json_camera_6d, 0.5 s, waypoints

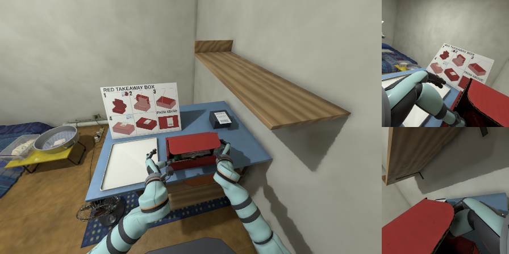R 120 71 622, -50 -35 79, 86 -33 39, 0, tips 14 33 104, 18 44 105, 5 44 104. L -115 120 530, 38 -26 89, 89 34 -29, 79, tips 13 7 104, 17 -86 105, 4 -84 106. Base. Head -11 36. Camera 1387, 2 -74 -68
{"right": {"position": [0.120, 0.071, 0.622], "rotation": [-0.122, -0.875, -0.468, 0.860, -0.329, 0.390], "gripper": 0.000, "thumb": [0.014, 0.033, 0.104], "index": [0.018, 0.044, 0.105], "middle": [0.005, 0.044, 0.104]}, "left": {"position": [-0.115, 0.120, 0.530], "rotation": [0.229, -0.903, -0.363, 0.894, 0.343, -0.288], "gripper": 0.079, "thumb": [0.013, 0.007, 0.104], "index": [0.017, -0.086, 0.105], "middle": [0.004, -0.084, 0.106]}, "base": [0.000, 0.000, 0.000], "head": [-0.188, 0.630]}

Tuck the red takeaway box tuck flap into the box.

{"right": {"position": [0.119, 0.072, 0.624], "rotation": [-0.127, -0.877, -0.464, 0.856, -0.333, 0.395], "gripper": 0.000, "thumb": [0.012, 0.057, 0.092], "index": [0.016, 0.026, 0.096], "middle": [0.004, 0.037, 0.100]}, "left": {"position": [-0.150, 0.095, 0.500], "rotation": [0.459, -0.855, -0.242, 0.734, 0.518, -0.439], "gripper": 0.081, "thumb": [0.013, 0.010, 0.104], "index": [0.017, -0.089, 0.104], "middle": [0.004, -0.089, 0.105]}, "base": [0.000, 0.000, 0.000], "head": [-0.187, 0.630]}
